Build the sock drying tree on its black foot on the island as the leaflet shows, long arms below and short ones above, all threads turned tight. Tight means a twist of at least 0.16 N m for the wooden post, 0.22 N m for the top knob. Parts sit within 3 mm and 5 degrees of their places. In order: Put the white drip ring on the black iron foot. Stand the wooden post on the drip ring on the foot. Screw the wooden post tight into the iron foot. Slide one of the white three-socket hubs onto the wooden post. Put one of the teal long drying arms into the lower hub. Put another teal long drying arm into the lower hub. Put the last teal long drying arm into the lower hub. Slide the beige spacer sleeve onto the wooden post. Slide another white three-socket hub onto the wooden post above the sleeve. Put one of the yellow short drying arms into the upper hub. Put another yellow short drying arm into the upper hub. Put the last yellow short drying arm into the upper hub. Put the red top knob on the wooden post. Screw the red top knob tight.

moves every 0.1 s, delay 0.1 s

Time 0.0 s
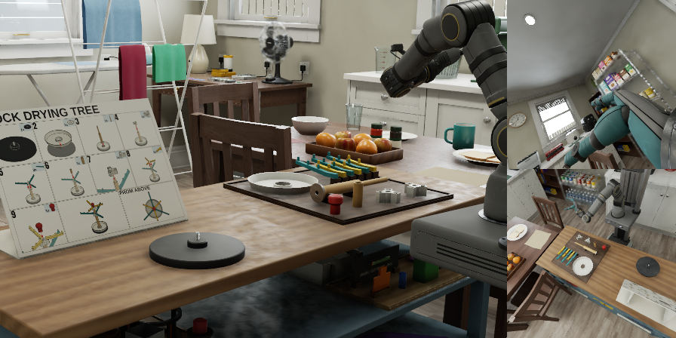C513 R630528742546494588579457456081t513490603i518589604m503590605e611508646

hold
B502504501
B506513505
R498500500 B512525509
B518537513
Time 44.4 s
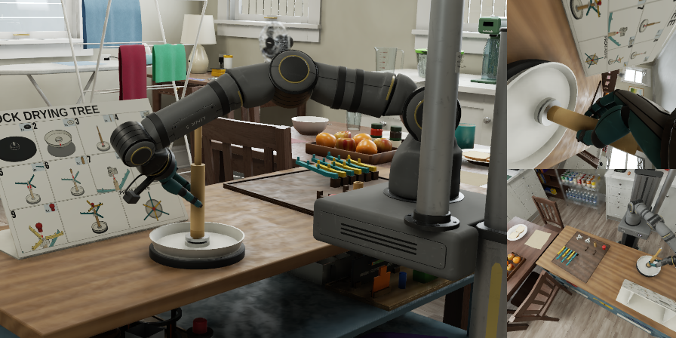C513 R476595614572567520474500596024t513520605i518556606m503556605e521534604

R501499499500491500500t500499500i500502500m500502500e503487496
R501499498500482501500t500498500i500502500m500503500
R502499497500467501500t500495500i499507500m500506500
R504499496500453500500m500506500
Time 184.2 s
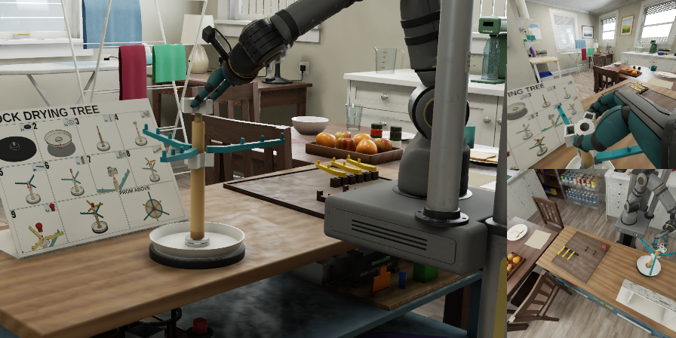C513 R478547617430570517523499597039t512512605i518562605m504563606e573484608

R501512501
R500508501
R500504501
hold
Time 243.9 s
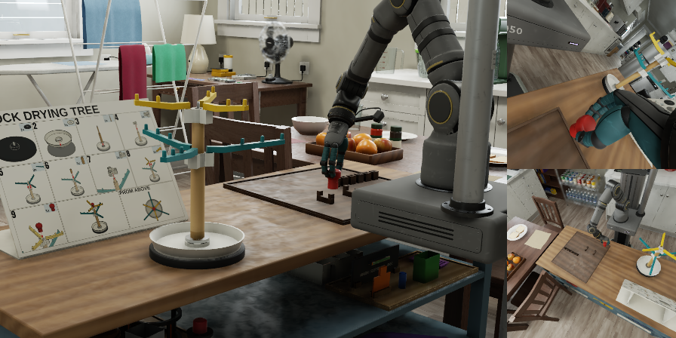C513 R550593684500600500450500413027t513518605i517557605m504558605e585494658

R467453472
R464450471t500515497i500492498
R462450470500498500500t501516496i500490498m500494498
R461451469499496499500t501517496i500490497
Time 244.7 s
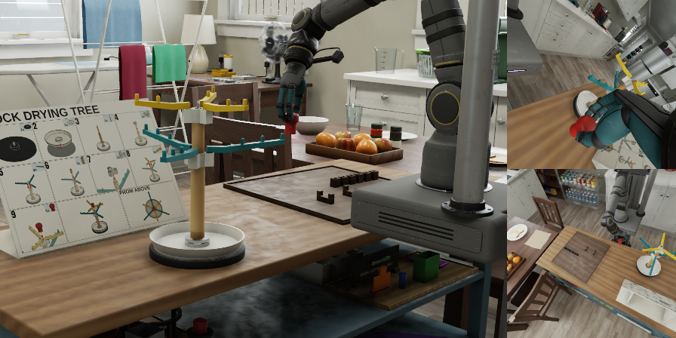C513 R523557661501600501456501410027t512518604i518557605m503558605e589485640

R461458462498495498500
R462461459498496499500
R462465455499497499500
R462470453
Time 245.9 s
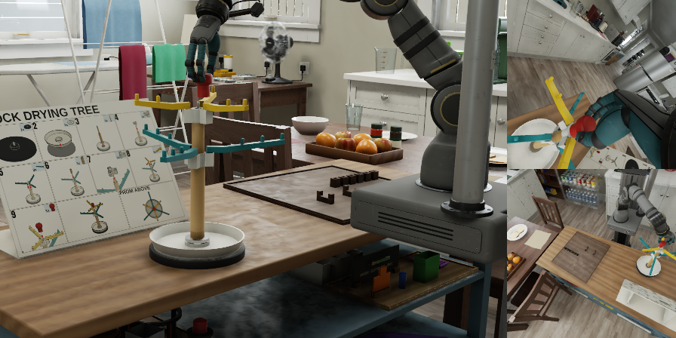C513 R479535614499600501459501409027t512518604i518557605m503558605e566495635

R499500501
hold
hold
hold
hold
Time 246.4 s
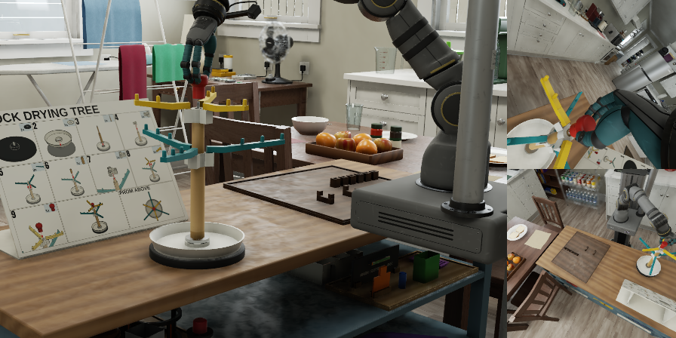C513 R478535614498600501458501409027t513518604i518557605m503558605e565496634

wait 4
R501499502
hold
R501499502
hold
hold
R500501501
R500502500501500500500
R500504500
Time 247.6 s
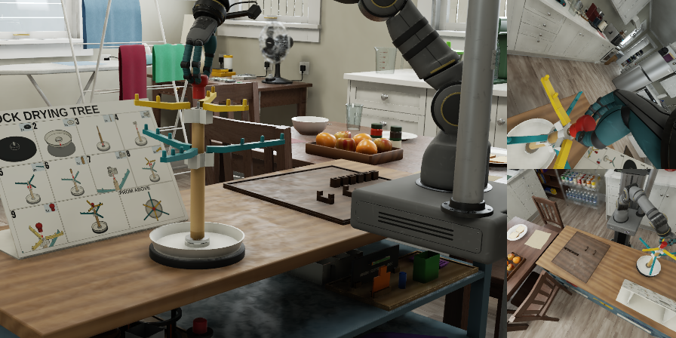C513 R478535614498600501458501409027t513518604i518557605m503558605e565496634

R501506500
R501507501
R501507501
R501506501
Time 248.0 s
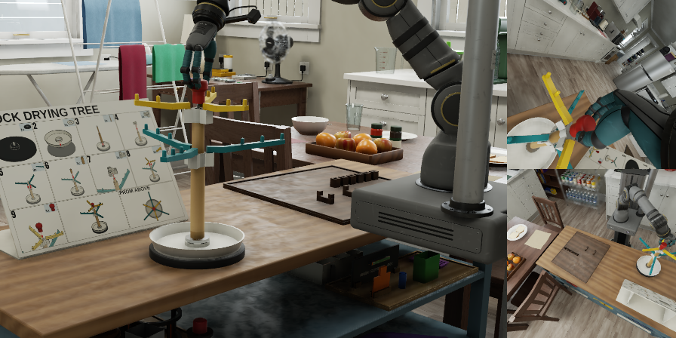C513 R478538614498600502458501409027t513518604i518557605m503558605e565496634

R501504501
R501502501t503517496i499491498
hold
hold
hold
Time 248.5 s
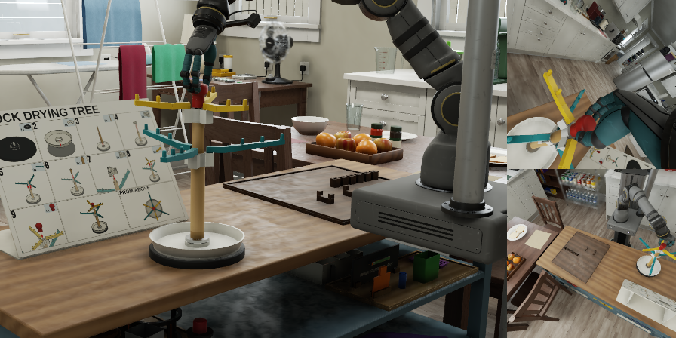C513 R478539614498600502458501409027t513518605i518557605m503558605e565496634

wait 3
R500500502500507500500
R500500501500517500500t502515497i499491498
R500500501500531500500i499492498m501494498
R500500501500542500500t502514497
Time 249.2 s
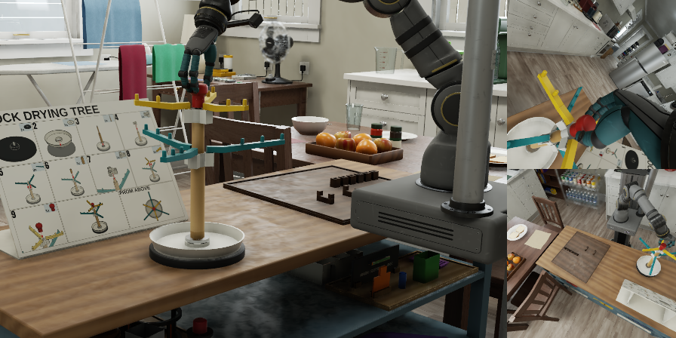C513 R478539614499600502446501416027t514518605i518557605m503558605e567494634

R500500501500548500500
R500500502500550500500
R500501502500551500500
R500501502500551500500t501513497m500494498
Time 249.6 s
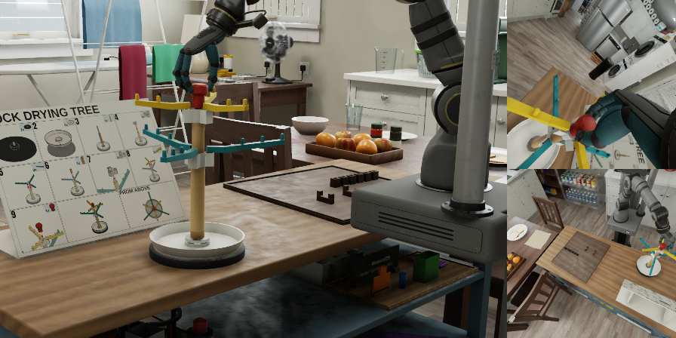C513 R478540613501600503408502462027t514518605i517558605m504558605e578488628

R500501502500551501500
R500500503500551501500
R500501503501551500500
R500501503501551500500
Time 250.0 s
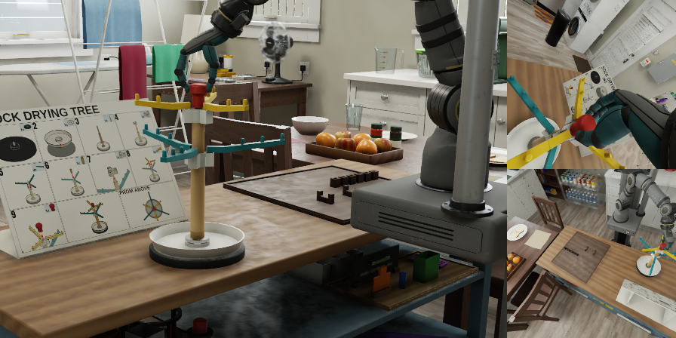C513 R477540614502600501404502526027t514519605i517558605m504559605e581486621

R501501503501552500500e476516474
R501500503501552500500
R501500503501551499500
R502501503500549499500
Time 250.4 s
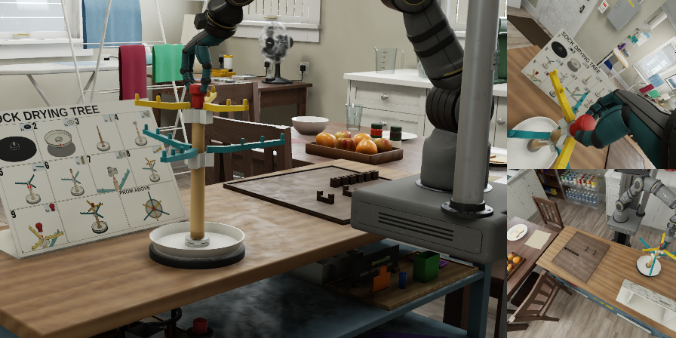C513 R477540614502600500440502580027t515518605i517558605m504558605e573492613

R502501502500540500500
R502501502500529500500
R502501502500516499500
R502501502500507499500t499513497i500493498m500495499
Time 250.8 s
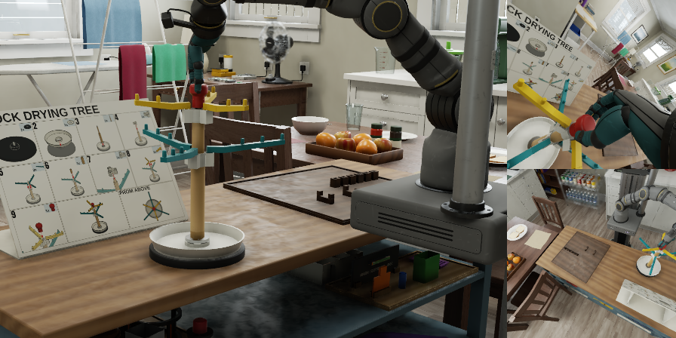C513 R477540615501600498484502599027t515518605i517557605m504558605e560502607

hold
R502500501
hold
Rt499510498i499495499m500497499
Rt499503500i500498500m500499500
R502501501500499500500t500499500i500501500m500501500
Rt500499500i500501500m500501500
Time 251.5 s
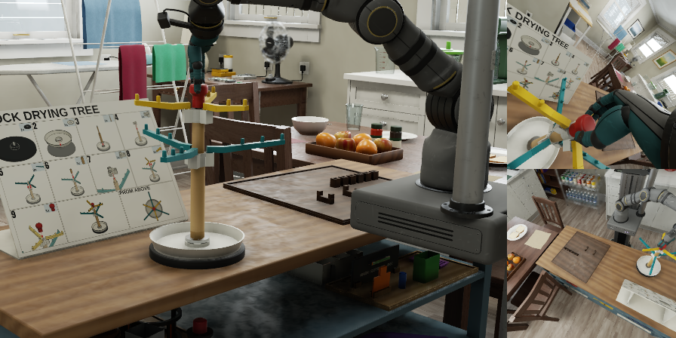C513 R477540615502600499487502599028t515517605i518557605m504558605e558505607

R502500501500498499500t500499500i500502500m500502500
R501500500500492499500t500498500i500502500m500503500
R500499500500482500500t499495500i500507500m500507500
R500499500500466501500t498492500i500509500m500509500
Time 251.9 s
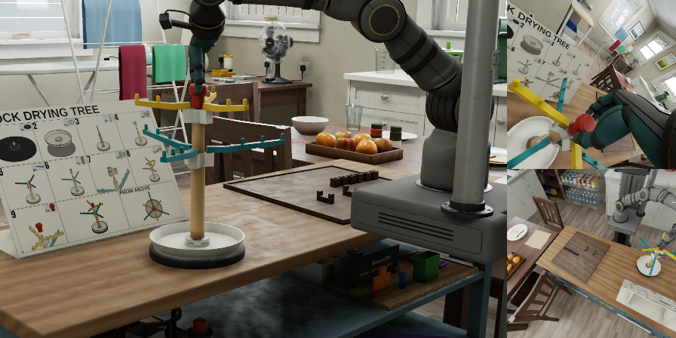C513 R477540615503600499483501599033t515514605i518560605m504560605e560503607

R501498500500453501500t498496500
R502498500500445501500
R502498500499442502500
R502499500499441502500
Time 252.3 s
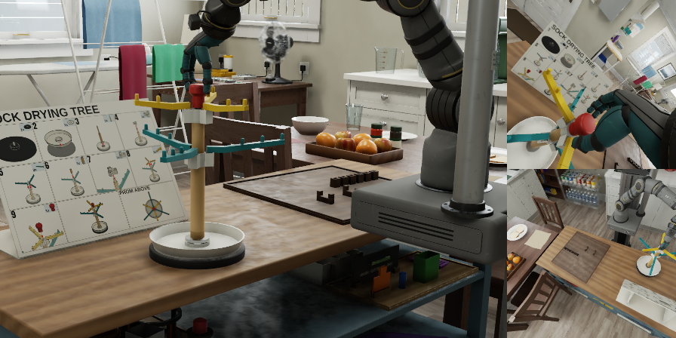C513 R477540614502600500435501576047t513509605i518568605m504569605e573492612

R502498500499442502500
R501498501499442501500
R500498502499442501500
R500498502499442501500
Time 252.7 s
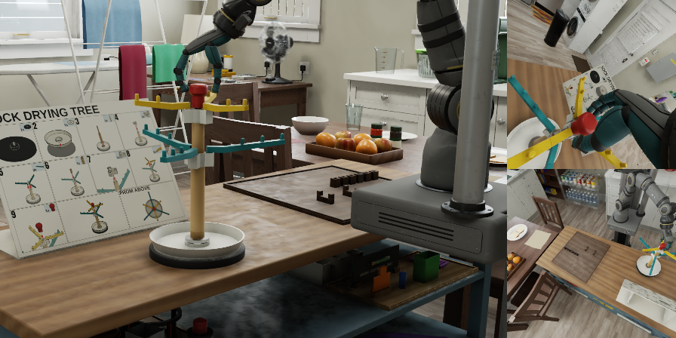C513 R478540614501600501401501510047t513509605i518569605m504569605e582486622

R500498502499441501500
R500498501499441501500
R499499502498443500500
R500499502498454500500
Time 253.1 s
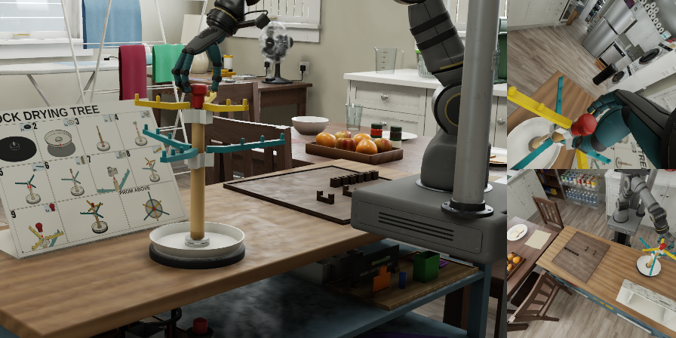C513 R478539614500600502421501439047t513509605i518569605m504569605e576489629

R500499503498467500500
R501499502499482500500
hold
hold
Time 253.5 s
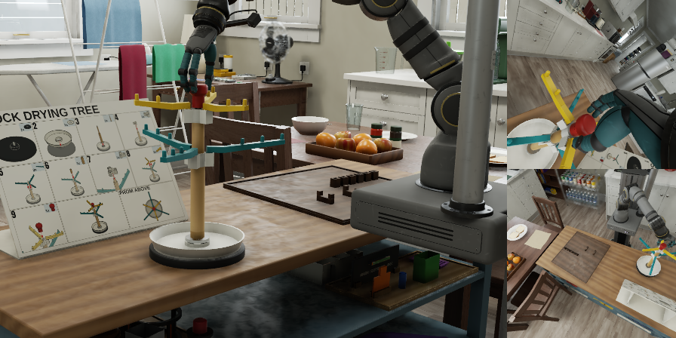C513 R478539614499600500457500410047t513509605i518569605m504569605e565496634

hold
Rt500504500i500497500m500497500
Rt500506500i500495500m500495500
R500500500t500506500m500495500
Rt500505500i500495500m500495500
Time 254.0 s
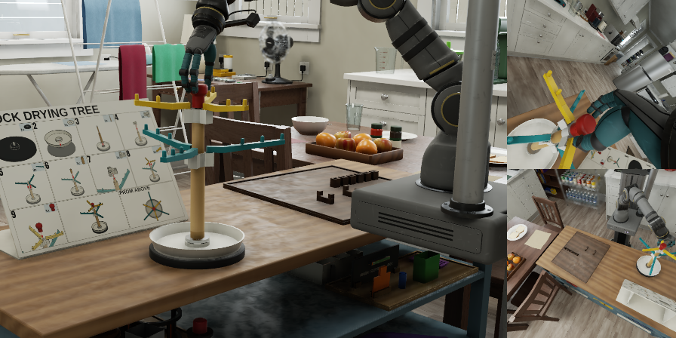C513 R478539614500600500458500409042t513512605i518566605m504566605e565496634

Rt500505500i500495500m500495500
R501499501500502500500t500504500i500495500m500495500
R501499501500507500500t500505500i500495500m500495500
R501499501500516500500t500500499i500495500m499500500
